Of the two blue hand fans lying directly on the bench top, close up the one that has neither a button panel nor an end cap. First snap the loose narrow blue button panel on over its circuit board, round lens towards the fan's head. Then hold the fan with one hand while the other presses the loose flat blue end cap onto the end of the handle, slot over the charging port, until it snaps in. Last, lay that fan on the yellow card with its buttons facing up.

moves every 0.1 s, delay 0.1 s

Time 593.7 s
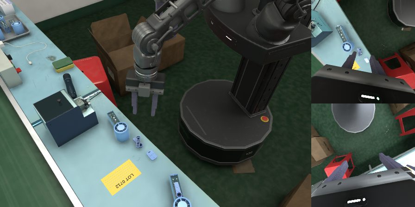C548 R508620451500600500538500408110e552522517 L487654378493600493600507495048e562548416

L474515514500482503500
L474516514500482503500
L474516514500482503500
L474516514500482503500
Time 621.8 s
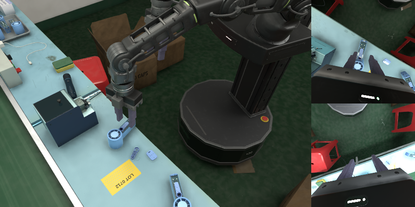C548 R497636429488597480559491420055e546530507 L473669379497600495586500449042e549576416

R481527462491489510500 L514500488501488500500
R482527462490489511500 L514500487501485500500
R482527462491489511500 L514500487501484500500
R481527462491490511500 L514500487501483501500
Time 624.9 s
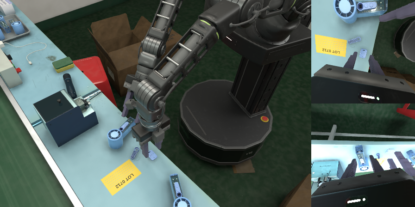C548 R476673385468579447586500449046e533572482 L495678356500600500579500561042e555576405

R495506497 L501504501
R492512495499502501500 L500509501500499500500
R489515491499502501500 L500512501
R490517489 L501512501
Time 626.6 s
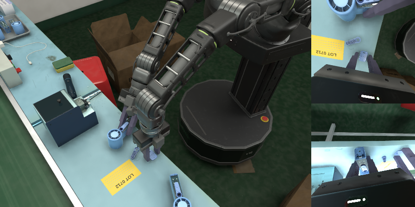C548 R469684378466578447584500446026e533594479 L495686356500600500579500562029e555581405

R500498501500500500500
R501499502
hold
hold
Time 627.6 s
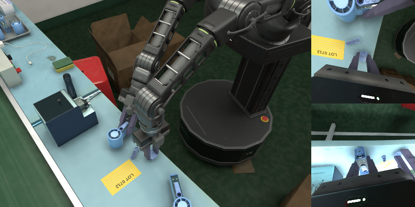C548 R470683378466578447584500446026e533593479 L495684356500600500579500562025e555581405

R506482498492495497500 L501482502500501500500
R510478495489493496500 L500482503500502500500
R514475492487492496500 L499481503500504500500
R515474491487492495500 L499481503500506500500
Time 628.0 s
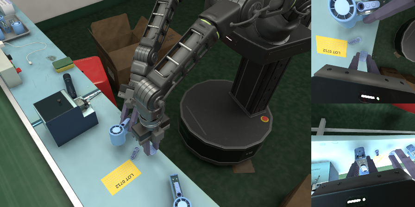C548 R473675376474572435588490454026e527586484 L495677356500600500580500560025e556575405

R514476492486494493500 L499481503500507500500
R512478493487497491500 L500482503500508500500
R510482495489502488500 L500482503500508500500
R507488497491506485500 L500481503500508500500
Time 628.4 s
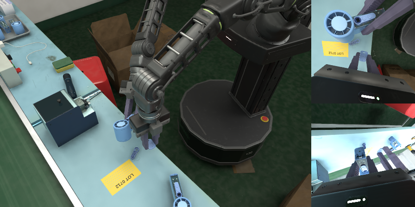C548 R478666372486560421588472462026e517586495 L494669357500600500586500551025e557570406

R504494499494511481500 L500481502500508500500
R502498501496515477500 L500482503500509499500
R501498501496518474500 L499481502500509500500
R501499502496520472500 L499481503500508500500
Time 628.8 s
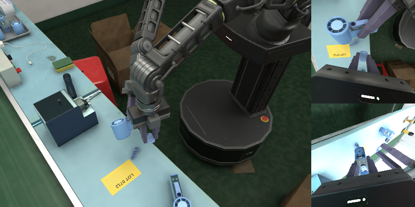C548 R479664371489557419566443451026e515587498 L494661357500600500592500539025e558566407

R501499501496521470500 L500482503500508500500
R501499501496522469500 L500482503500508500500
R501498501496523468500 L499482504500508500500
R501498502495523468500 L497482505500508500500
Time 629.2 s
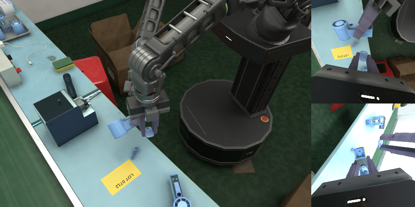C548 R479664371489558419515420441026e516586497 L493654358500600500596500527025e559563407

R500499502495522468500 L496484507500508500500
R500499501495522469500 L495487509500509500500
R500498501496523469500 L493487511500509500500
R501498501496523468500 L492487511500508500500
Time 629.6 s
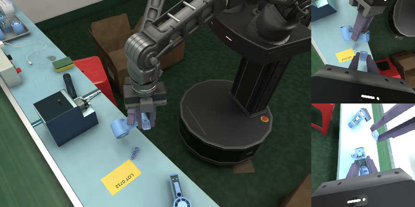C548 R479664371489557419456424452026e517585496 L491647361500600500599500514025e559561408

R501499501496522468500 L493488511500508500500
R501499501495522469500 L493490512500508500500
R501498502495521470500 L491491513500508500500
R500499502496520472500 L491495514500508500500
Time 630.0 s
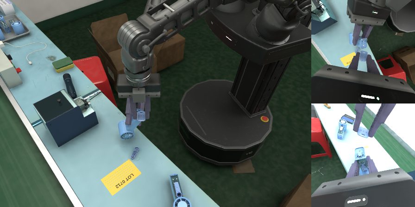C548 R480664371489558419413455480026e519583494 L487643365500600501600500502025e558560410

R500499501497518475500 L490498514500508500500
R501499501497515479500 L490500514500508500500
R501498502498512484500 L491500514500506500500
R501498502498509488500 L492500513500504500500
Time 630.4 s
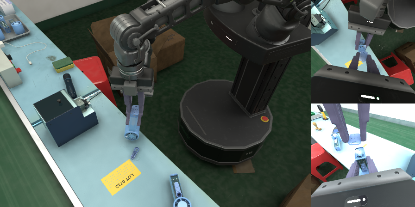C548 R479664372489558419401489505026e520582492 L482642371500600501599500490025e556562412

R501498501499505492500 L495500509
R500499501499503495500 L497500506
hold
hold
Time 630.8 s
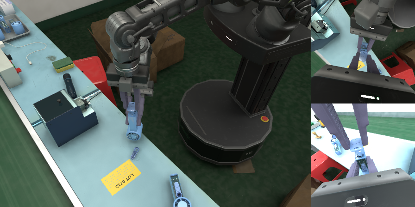C548 R479664371489558419401500513026e521581492 L480643374500600501599500487025e554564414

R501499501500500500500
hold
hold
L501502501
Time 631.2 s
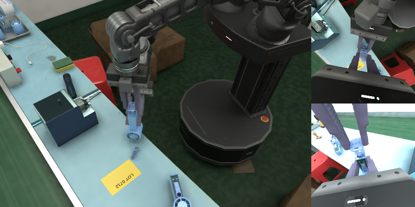C548 R480664371489558419401500513026e521581492 L480643374500600501599500487025e554564414

L501506501
L500510501
L500512501501501500500
L501510501
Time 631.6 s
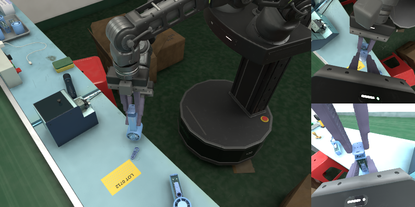C548 R479664371489558419401500513026e521581492 L480646374501600501599500487025e553565414

L501508501
L501504502
L501502502
hold
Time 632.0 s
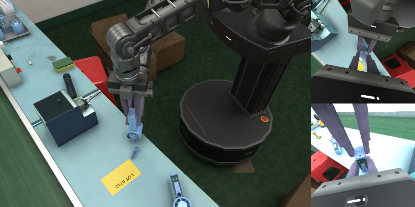C548 R479664371489558419401500513026e521581491 L480650374500600502599500486025e553567413

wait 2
R500495501 L501501502
R500494500 L502502502
R499492500 L502503502
R499491500 L503505502
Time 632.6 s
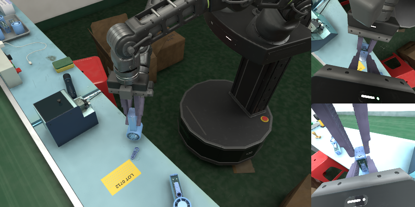C548 R479664371490558419401500513026e521581491 L480650374500600502599500486025e553567413

R499491499 L503505502501500499500
hold
hold
L503507504
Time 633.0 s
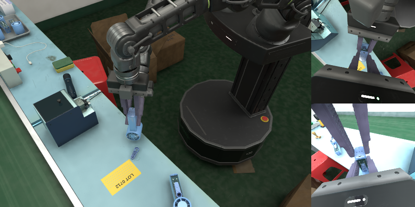C548 R479663371490559420401500513026e522581490 L479649374500600502599500486025e553567413

hold
R499492501 L504509504
R499490500498500501500 L504510504
R498488499 L505511504
R498488499 L505512505501500498500
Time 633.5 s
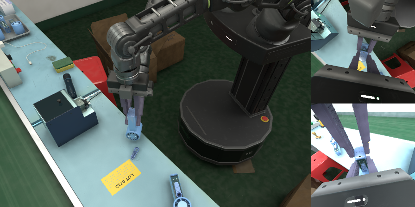C548 R479663371489558419401500513026e522581491 L479649374500600502599501486025e553567413

hold
hold
R500491500 L505510505
R501495501499501500500 L504508504501500499500
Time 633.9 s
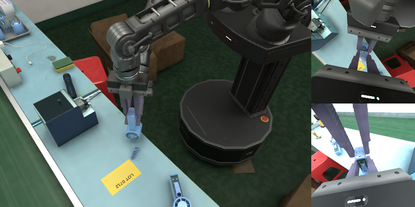C548 R479663371489558419401499513026e522581491 L479649374500600501599500486025e553567413

R501499503 L502506504
R502502503500500500500 L501503503
R502504503 L501502503500500500500
R503505503 L501500502
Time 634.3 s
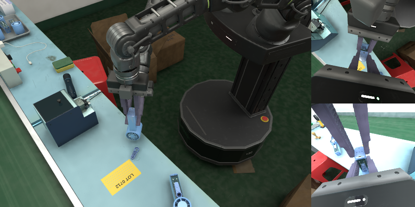C548 R479663371489558419401500513026e521581491 L479649374500600502599500486025e553568413

R503503503500500500500 L501498502
R502503503
hold
hold
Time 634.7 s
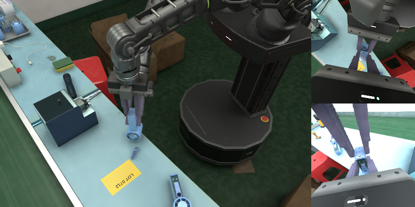C548 R479664371489558419401500513026e521581491 L480650374500600502599500486025e553567413

L500497501500500501521
hold
L500497501500500500500
hold
hold
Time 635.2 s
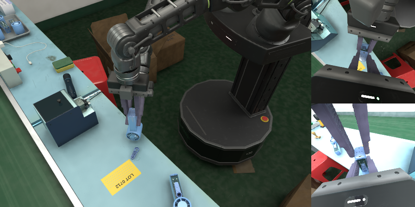C548 R479664371489558419401500513026e521581491 L479650374500600502599500486029e553567413

hold
hold
hold
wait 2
L502495501
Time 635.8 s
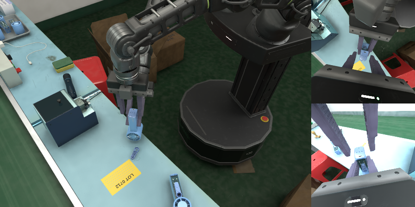C548 R480665372489558419401500513026e521581491 L479649374500600502599500486046e553568413

L502490501
R501499502500499501500 L502486501
R501499502500497503500 L503486500
R501498501501495507500 L506489498
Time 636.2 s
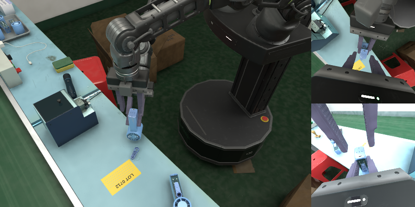C548 R480665372490558419401499512026e521581491 L480645374500600502599500486046e553566413

R501498501501493511500 L508493496
R501498501502489515500 L509496495499501501500
R500499501503486519500 L509499494498502501500
R501499501503483524500 L508499494496504502500
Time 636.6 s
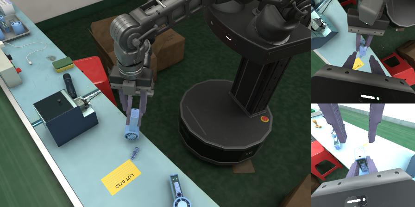C548 R480665372489559420402480498026e520582492 L483643371499600501599501485046e556562413

R501499502503480527500 L508500493495505503500
R501498502503479529500 L508499494494506503500
R500498501504478530500 L508499494493506503500
R501499501504477531500 L508499494492507504500
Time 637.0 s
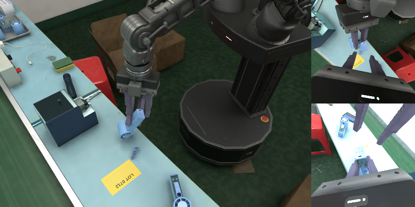C548 R480665372489558419424443469026e519583494 L486643368495600493597503477046e560553413

R501499502504477532500 L508499493492507504500
R500499502504477532500 L507500493493507503500
R500498501504477531500 L506502494493506503500
R500499501504477531500 L506504495492506503500
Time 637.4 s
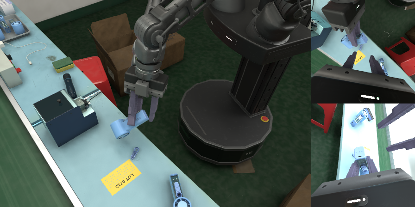C548 R480665372490559420475420445026e518584495 L489644364488598483594505466046e565545415

R500498501504477532500 L506505495492506502500
R501498501504477532500 L505505495492506502500
R501499501504478531500 L504506496492507503500
R501499502504478531500 L505506495492507502500
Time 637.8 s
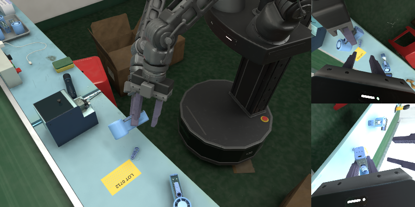C548 R480665372490559420534426442026e517586496 L491647362482595473590504457046e567541417

R501498501503479530500 L505506495492506502500
R500499501503481527500 L505505495492505502500
R500500502504483523500 L504504497493505501500
R498502503505487519500 L503503498495504501500
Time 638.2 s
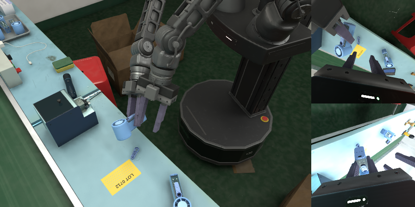C548 R480665372489558420577454456026e516587497 L493650359477590464586501448046e568539420

R495506504506491516500 L503502499
R492512506509496513500
R490516508511500511500 L501499501499500500500
R487519510512505508500
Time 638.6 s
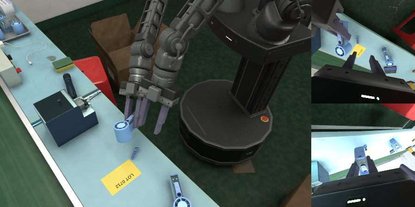C548 R477669373484565425590478462026e518587494 L493651359475589462584501446046e567538421

R485520511513508505500
R486520510513509504500
R489519509512508504500
R493515506508506504500
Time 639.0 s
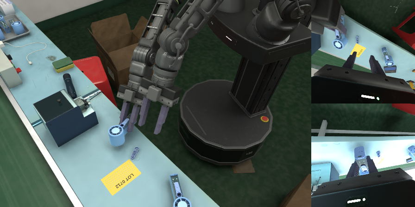C548 R471679378472576441587494451026e528588484 L493651359475589461584500446046e567538422

R497511504505504502500
R500507503
R501503502
hold
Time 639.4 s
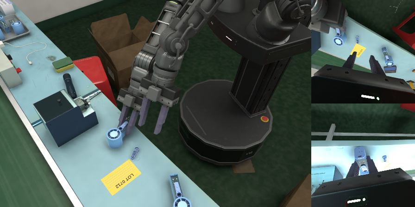C548 R469684379467579448584499446026e533595479 L493651359475589461584500446046e567538422

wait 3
R501500502
hold
hold
R501500502501500501520
hold
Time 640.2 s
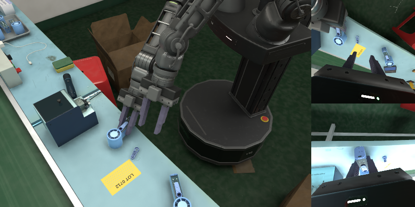C548 R469684379467579448584499446026e533595479 L493651359475589461584500446046e567538422

R501500502500500500500
hold
hold
hold
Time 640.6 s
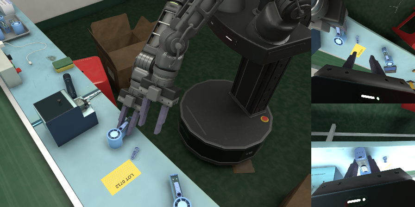C548 R469684379467579448584500446038e533595479 L493651359475589461584500446046e567538422

hold
R501498501
hold
R501498502
R503495504
